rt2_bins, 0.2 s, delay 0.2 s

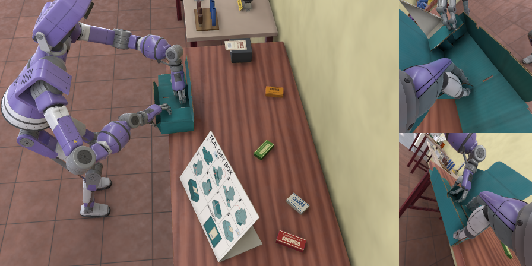R 481 -100 853, 38 16 -91, 57 73 37, 78, tips 21 11 126, 17 103 124, 1 104 124, -13 93 122. L 567 106 808, 1 22 -97, -9 97 22, 23, tips 14 -42 124, 22 -54 124, 3 -106 124, -13 -107 121. Base. Camera 592 -1411 2399, 3 62 -79, 100 -8 -2

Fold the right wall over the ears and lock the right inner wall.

0 140 127 130 124 130 137 87 128 124 127 128 130 127 128 129 129 128 128 128 128 128 128 128 128 128 231 128 128 128 128 128 128 128 128 128 128 128 128 128 128 128
